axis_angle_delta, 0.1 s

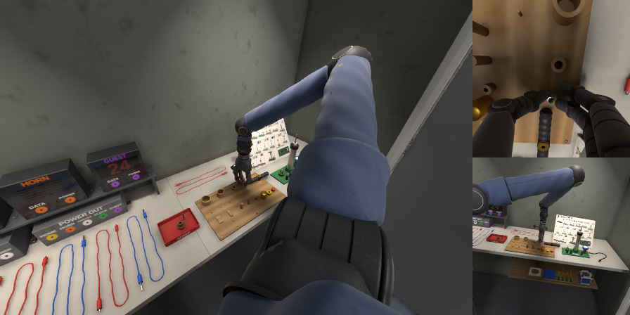R 471 -734 31, 1 -1 -100, 93 -37 1, 16, tips 0 -18 175, 15 22 178, -15 18 176. Base. Head -57 33. Camera 101 -85 701, 45 -70 -55, -84 -54 0

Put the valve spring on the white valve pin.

position: 0.0 0.0 0.0; gripper: 0.9; thumb: 0.0 0.5 -0.2; index: 0.0 0.0 0.0; middle: 0.0 -0.5 -0.2
base: 0.0 0.0 0.0
